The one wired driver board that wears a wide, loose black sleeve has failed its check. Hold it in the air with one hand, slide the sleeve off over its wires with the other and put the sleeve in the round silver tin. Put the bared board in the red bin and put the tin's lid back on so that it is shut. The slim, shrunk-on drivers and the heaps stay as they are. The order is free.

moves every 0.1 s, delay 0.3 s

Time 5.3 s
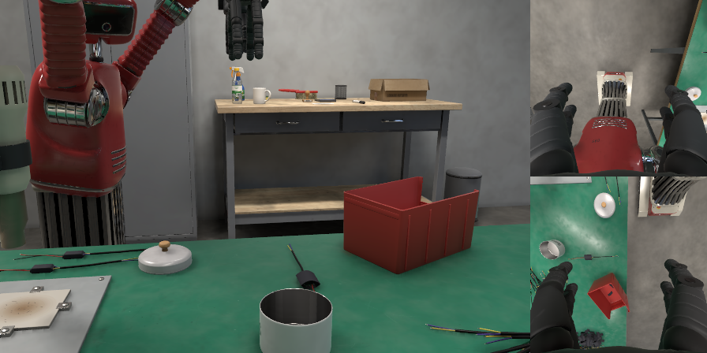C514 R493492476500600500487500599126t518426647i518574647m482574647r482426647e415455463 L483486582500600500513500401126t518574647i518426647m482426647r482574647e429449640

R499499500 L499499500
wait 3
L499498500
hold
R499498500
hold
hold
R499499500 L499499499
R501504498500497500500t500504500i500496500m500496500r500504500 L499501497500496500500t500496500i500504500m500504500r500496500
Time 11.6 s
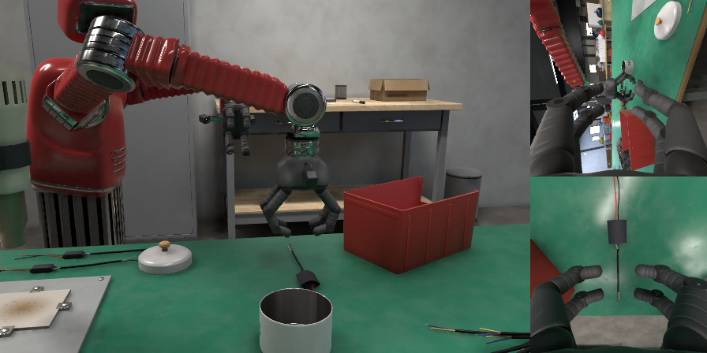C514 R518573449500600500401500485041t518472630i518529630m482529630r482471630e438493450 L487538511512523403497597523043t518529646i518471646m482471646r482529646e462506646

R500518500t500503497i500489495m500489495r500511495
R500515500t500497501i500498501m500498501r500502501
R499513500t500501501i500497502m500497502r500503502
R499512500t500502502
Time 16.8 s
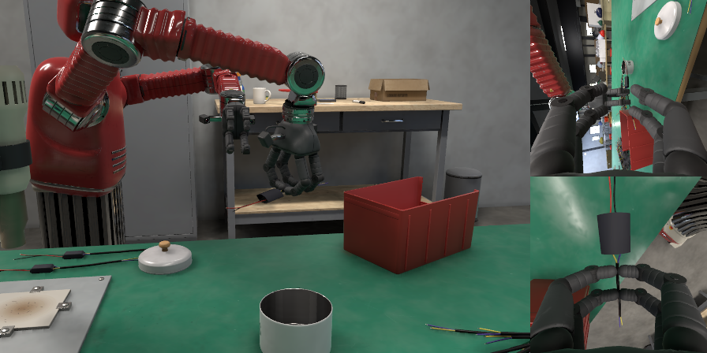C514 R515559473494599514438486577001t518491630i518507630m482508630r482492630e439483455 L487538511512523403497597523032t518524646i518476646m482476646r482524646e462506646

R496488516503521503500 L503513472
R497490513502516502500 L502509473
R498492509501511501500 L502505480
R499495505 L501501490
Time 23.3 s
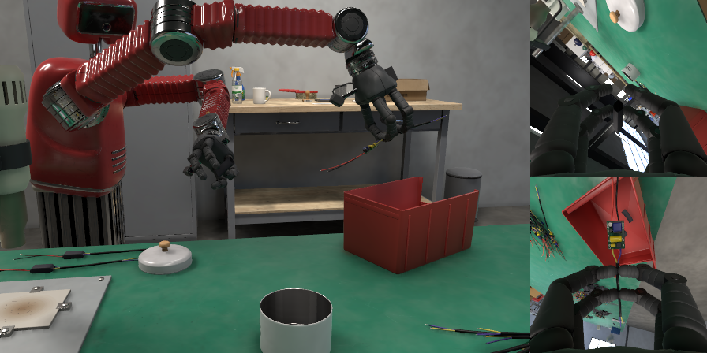C514 R570533477547587484486525596001t518491630i518508630m482508630r482492630e460482480 L476553483514525404570566528017t518516647i518483647m482486648r482514647e460514617

R519492494493500490500r500504498e506510503 L505501501502505482500
R513494495495500493500e505510501 L505501501502504482500
R509496497496500495500e505508501 L504501501502504482500
R505496498 L505501502502504482500
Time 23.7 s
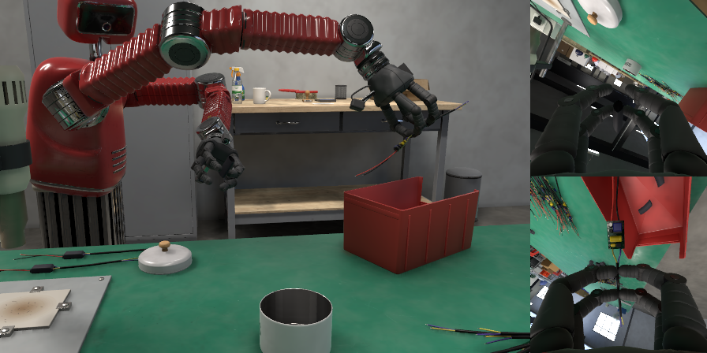C514 R582529473562574474491540591001t518491630i518508630m482508630r482492629e463484484 L479554483514523404586545523017t518516647i518483647m482486648r482514647e460517618

L504501501502504484500
L504500501501504486500
L502500501501503489500
L502500501501502492500
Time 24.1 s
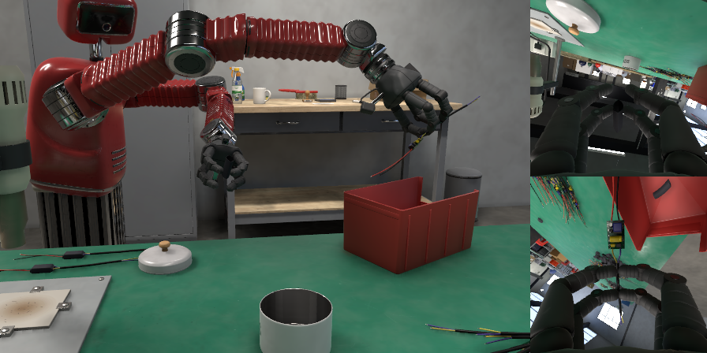C514 R587528472567568470494546589001t518491630i518508630m482508630r482492629e465488485 L481555484514522403595523519017t518516647i518483647m482486648r482514647e460519618

L501499500501502494500
L500499500500501497500
Rr500503499
hold
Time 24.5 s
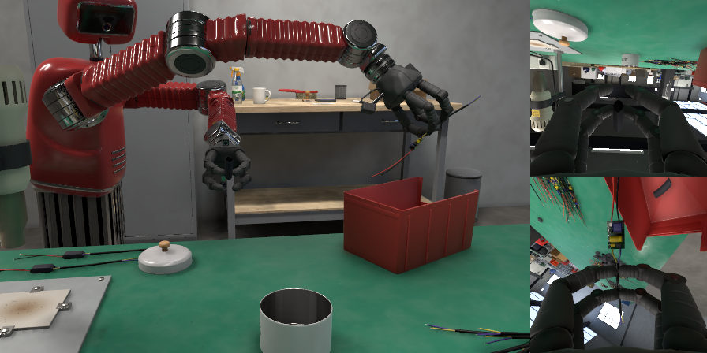C514 R587528472567568470494546589001t518491630i518508630m482507630r482492629e465488485 L483556484513521403599503514017t518516647i518483647m482486648r482514647e460522619

hold
R500500501502498500500
R500501502504497499500
R501503502506495499500
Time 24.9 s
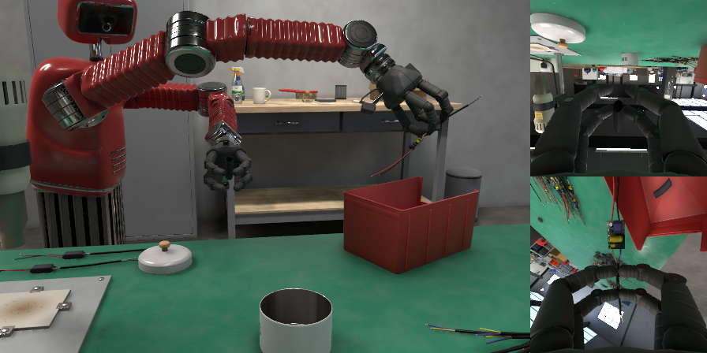C514 R587528472567568470494546589001t518491630i518508630m482507630r482492629e465488485 L483556484513521403599500513017t518516647i518483647m482486648r482514647e460523619

R501505502509494499500
R502513503511493500500
R502522504510492500500
R502534502506495499500
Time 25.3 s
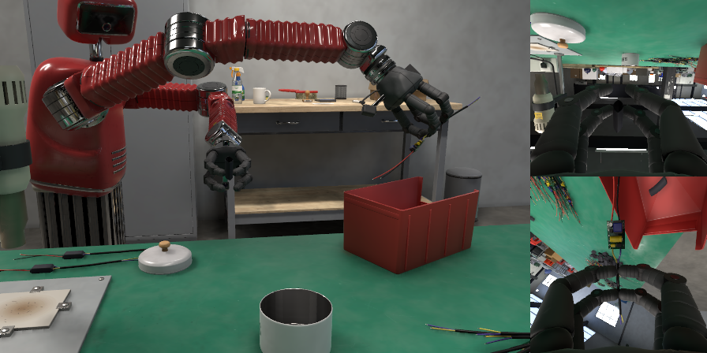C514 R588529473569568476491541591001t518491630i518508630m482507630r482492629e465489483 L483556484513521403599500513017t518516647i518483647m482486648r482514647e460523619

R500544501i500496498
R498548500501500500500m500497499
R499542500
R499535500i500497498
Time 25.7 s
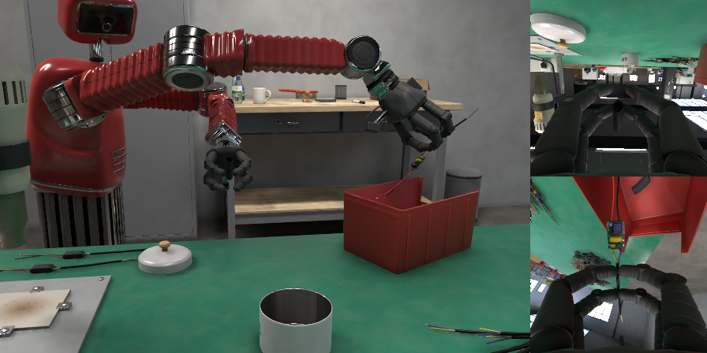C514 R589538474571570491482529594001t518491630i518508630m482507630r482492629e465495479 L483556484513521403599500513017t518516647i518483647m482486648r482514647e460523619

R499527500m500497498
R499519500e500513498
R499512500e501511498
R498506499e500504499
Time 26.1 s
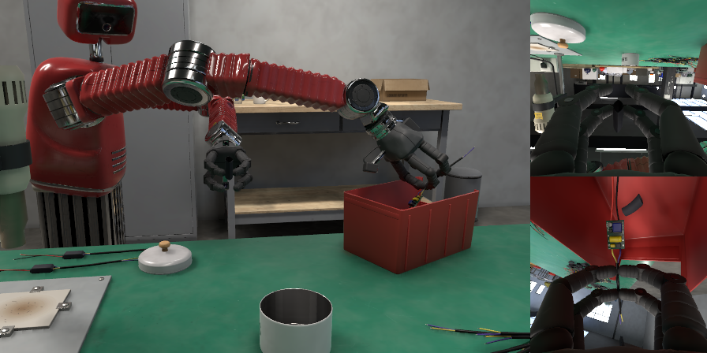C514 R589556474571570492482528594000t518491630i518507630m482507630r482492630e466502477 L483556484513521403599500513017t518516647i518483647m482486648r482514647e460523619

R499500500
hold
hold
Ri500498499m500498499
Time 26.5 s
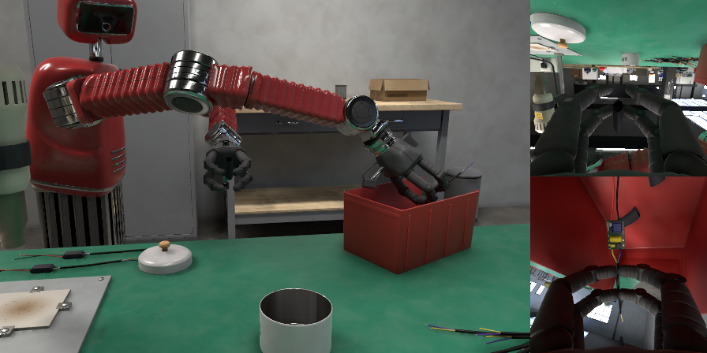C514 R589564474571570492482528594001t518491630i518507630m482507630r482492630e466506477 L483556484513521403599500513017t518516647i518483647m482486648r482514647e460523619

Rt500501500i500499500m500499500r500501500
Rt500499500i500501500m500501500r500499500
hold
Rt500499500m500501500r500499500
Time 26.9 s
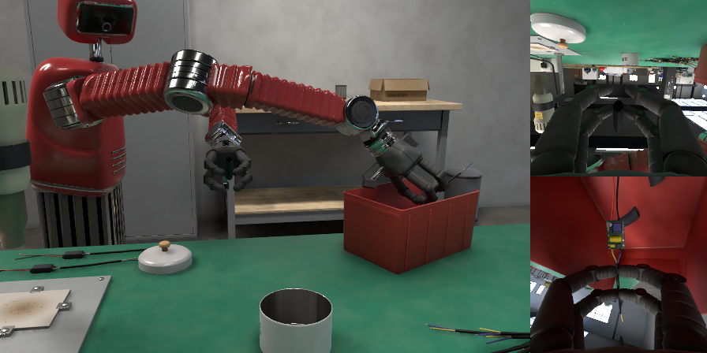C514 R589564474571570492482528594001t518491630i518507630m482507630r482492630e466506477 L483556484513521403599500513017t518516647i518483647m482486648r482514647e460523619

Rt500499500i500501500m500502500r500498500
Rt500497500i500503500m500504500r500496500
Rt500497500i500503500
Ri500504500m500504500r500497500
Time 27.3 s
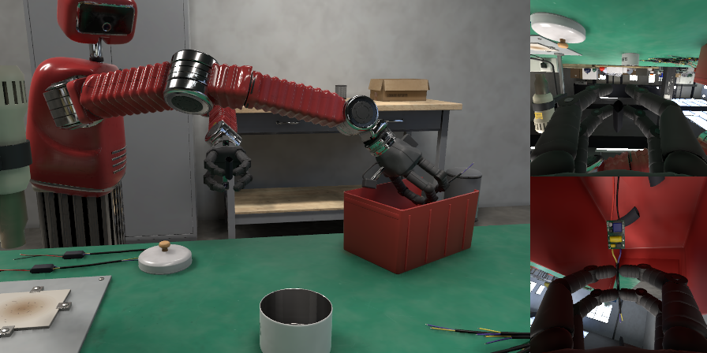C514 R589564474571570492482528594003t518490630i518509630m482508630r482492630e466506477 L483556484513521403599500513017t518516647i518483647m482486648r482514647e460523619

hold
Rr500498500
Rm500501501r500499501
R499497500r500499501
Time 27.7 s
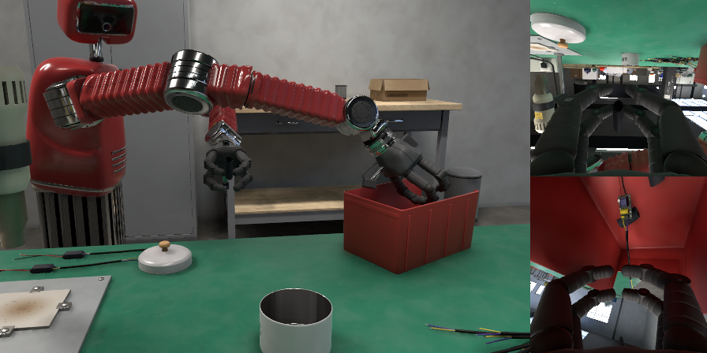C514 R589564474571570492482528594009t518487630i518512630m482512630r482488630e466506477 L483556484513521403599500513017t518516647i518483647m482486648r482514647e460523619

R499489500
R499479500
R499466500
R497458500
R490450500502504502500
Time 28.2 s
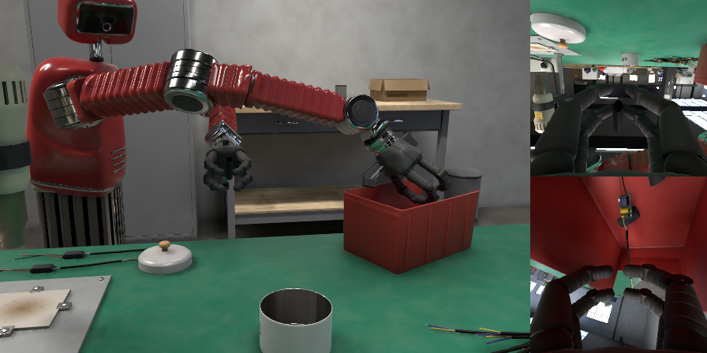C514 R589563474571570492482528594011t518486630i518514630m482514631r482486631e466505477 L483556484513521403599500513017t518516647i518483647m482486648r482514647e460523619

R478448499505509504500
R460460500510517507500e477465483
R445479499513524511500e472468479
R438490498515528513500e471473479
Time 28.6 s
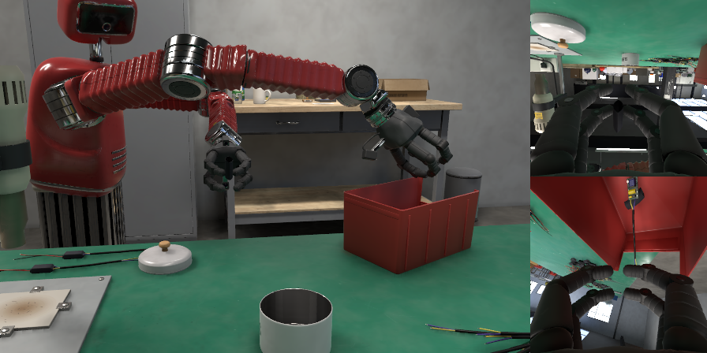C514 R587547474570571491484527595011t518486630i518514630m482514631r482486631e464497476 L483556484513521403599500513017t518516647i518483647m482486648r482514647e460523619

R437492498515529513500
R438493499515528513500
R437493498516529513500
R437493498516529514500e474493481
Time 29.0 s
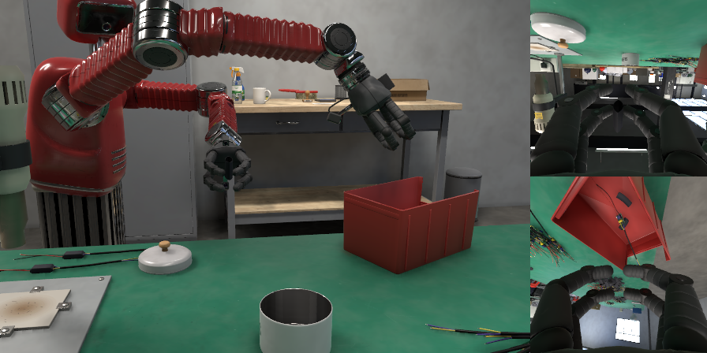C514 R567536474556581485512510599011t518486630i518514630m482514631r482486631e453483468 L483556484513521403599500513017t518516647i518483647m482486648r482514647e460523619

R437493498516528514500
R437494498516528514500
R441494498514527513500
R452495499512522511500
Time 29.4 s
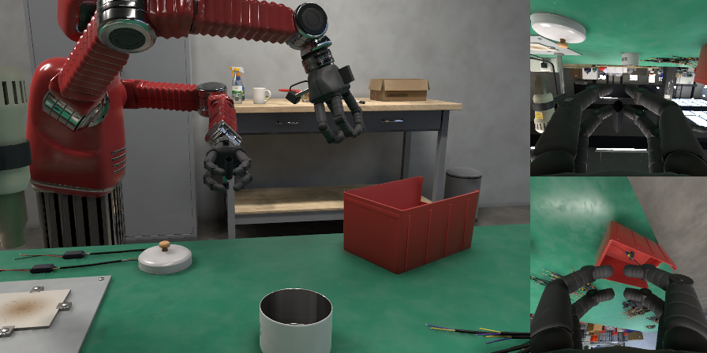C514 R543534473538591485546495589011t518486630i518514630m482514631r482486631e440476460 L483556484513521403599500513017t518516647i518483647m482486648r482514647e460523619

R465496499509516508500e483508485
R473497499507512507500e487505490
R474498499506511506500e483486500
R472497500506512506500e478466511
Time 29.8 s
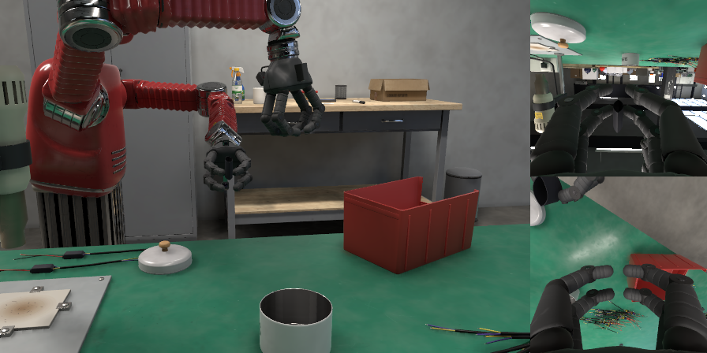C514 R516532473515599497580490559011t518486630i518514630m482514631r482486631e428477451 L483556484513521403599500513017t518516647i518483647m482486648r482514647e460523619

R469495499507514506500e474458518 L499498500500500499500
R465495498509516507500e473460520
R464497497509516507500e474467519
R466505499508515507500e478475517
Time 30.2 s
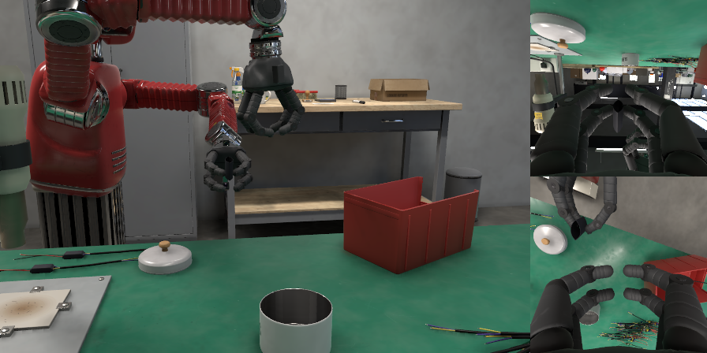C514 R506531473508600504589491546011t518486630i518514630m482514631r482486631e420472451 L483556484513521403599500513017t518516647i518483647m482486648r482514647e460523619

R470513502507513506500e484481514
R481517503505508504500e493490509
R490516503e500496504
R496510502
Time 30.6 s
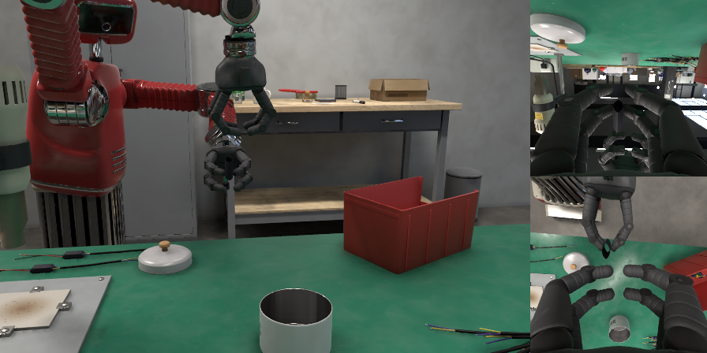C514 R489531473500599516598497521011t518486630i518514630m482514631r482486631e409457459 L483556484513521403599500513017t518516647i518483647m482486648r482514647e460523619

R499502500500500501500
R499499500
hold
Rt500498501i500502501m500502500r500498500
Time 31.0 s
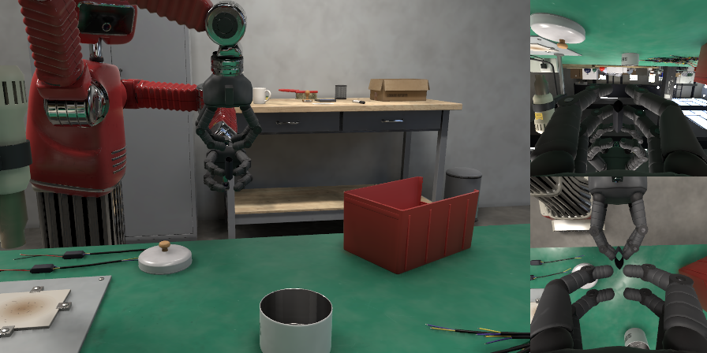C514 R484538474498598521599499513011t518486630i518514630m482514631r482486631e407455461 L483556484513521403599500513017t518516647i518483647m482486648r482514647e460523619

R499502501t500495501i500506501m500505500r500495500
R500505501t500492500i500508500m500508500r500492500
R500509501m500506500r500494500
R500512502
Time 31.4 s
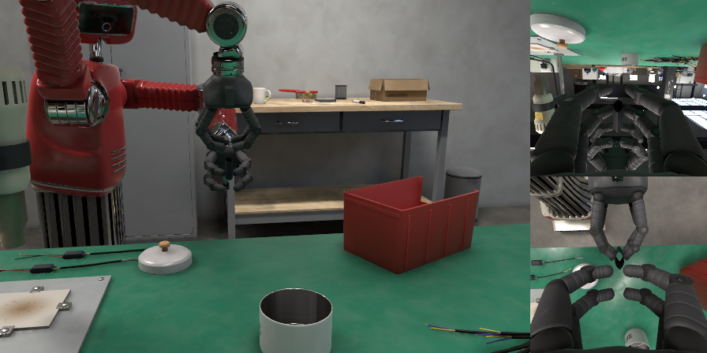C514 R484538474497598521599500513012t518486630i518514630m482514631r482486631e407455461 L483556484513521403599500513017t518516647i518483647m482486648r482514647e460523619

R500515503e507500503
R500515503
R499514503
R498512503
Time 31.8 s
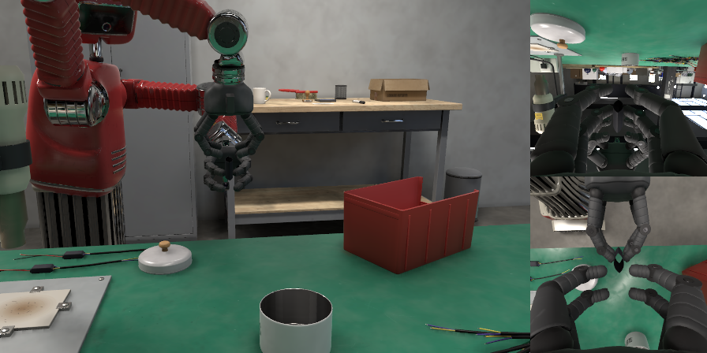C514 R484542475497598521599500513027t518478630i518521631m482521631r482479631e409455460 L483556484513521403599500513017t518516647i518483647m482486648r482514647e460523619

R499509502
R499506502
R499503501
R499500500
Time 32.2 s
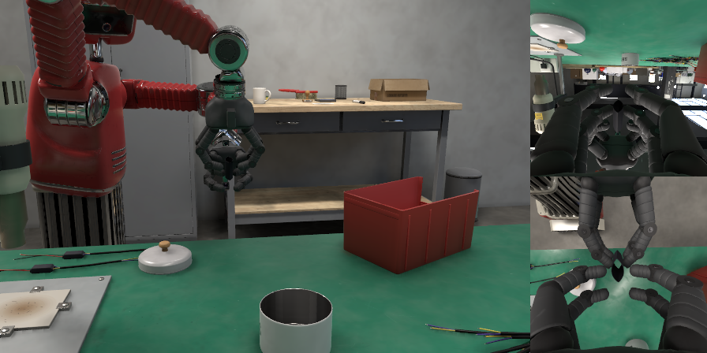C514 R484548476497598521599500513028t518478630i518522631m482522631r482478631e411456461 L483556484513521403599500513017t518516647i518483647m482486648r482514647e460523619

hold
hold
Rt500504500i500497500m500496500r500504500
Rt500506500i500495500m500495500r500505500
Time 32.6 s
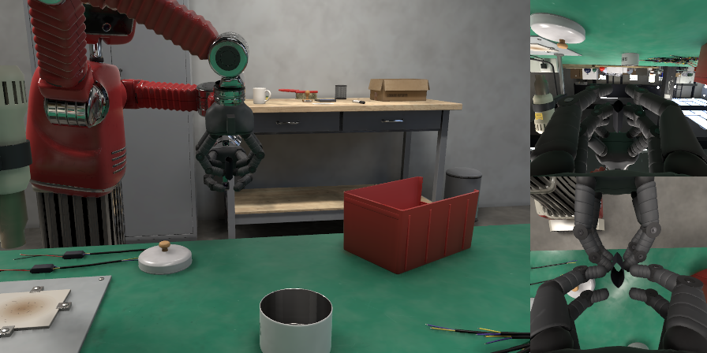C514 R484551477497598521599500513028t518478630i518522631m482522631r482478631e412456461 L483556484513521403599500513017t518516647i518483647m482486648r482514647e460523619

Ri500495500m500495500r500505500
Rt500503500i500495500m500495500r500505500
Rt500502500i500495500m500495500r500505500
Rt500502500i500495500m500495500r500505500
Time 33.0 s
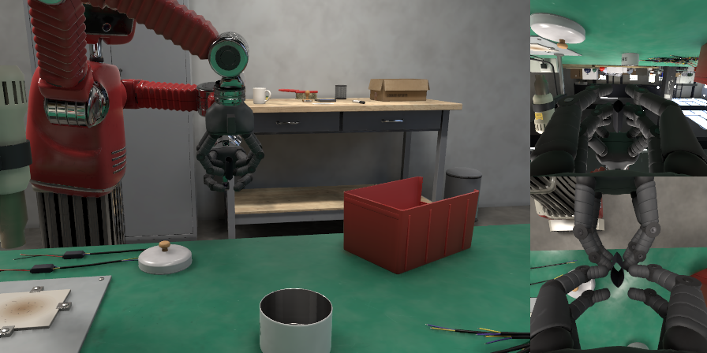C514 R484551477497598521599500513022t518481630i518520631m482519631r482481631e412456461 L483556484513521403599500513017t518516647i518483647m482486648r482514647e460523619

Rt500501500i500495500m500495500r500505500
Rt500498500i500501500m500495500r500505500
Ri500501500m500494500r500505500
Rm500494500r500505500
